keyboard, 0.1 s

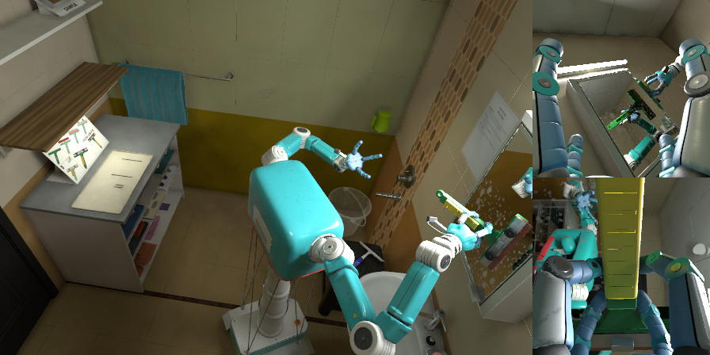R 693 749 647, 84 -2 55, 37 -71 -60, 38, tips 0 -25 121, 26 0 122, 0 26 122, -26 0 121. L 475 876 1085, 16 -70 -69, -95 9 -31, 126, tips 0 73 123, 73 0 123, 0 -73 123, -73 0 123. Base. Camera 1541, 5 68 73, 100 -7 0

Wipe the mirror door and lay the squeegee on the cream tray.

R> d6 f3 s6 x15
